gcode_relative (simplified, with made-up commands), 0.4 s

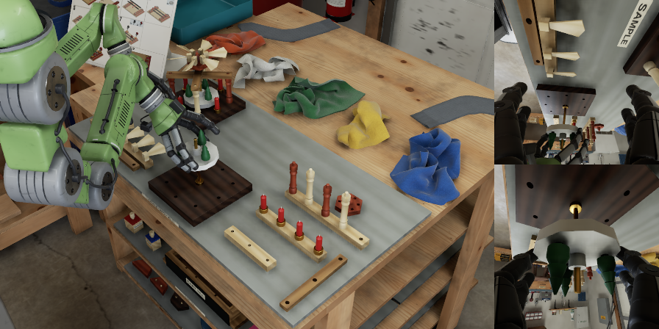R 477 -98 1009, 32 -58 -74, 88 48 0, 99, tips 18 -57 148, 18 59 149, -18 70 147, -18 -70 147. L 492 141 1007, 4 -50 -87, 100 9 0, 126, tips 18 74 147, 18 -74 147, -18 -74 147, -18 74 147. Base. Camera -177 -999 1885, 51 57 -64, 73 -68 -2

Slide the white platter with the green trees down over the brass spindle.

T1 G91 G1 X0.1 Y-0.2 Z-45.0 A0.0 B0.0 C0.0 S84.7
